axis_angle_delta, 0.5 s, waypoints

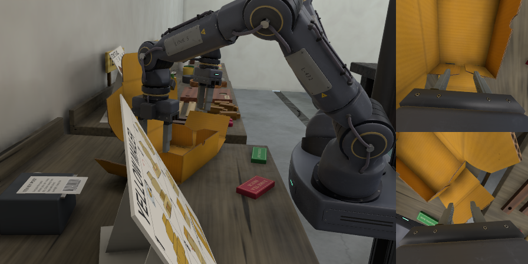R 466 -134 130, 6 12 -99, 60 -80 -7, 40. L 538 171 88, 1 1 -100, -97 24 -1, 56. Base. Camera 284 1014 394, 16 -94 -29, -98 -18 5

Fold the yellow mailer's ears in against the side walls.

right position: -1.8 -4.0 -0.1; rotation: 0.32 0.22 -0.92 22.5
left position: -0.1 0.0 -0.4; rotation: -0.50 0.86 -0.08 0.4; gripper: 5.6
base: 0.0 0.0 0.0
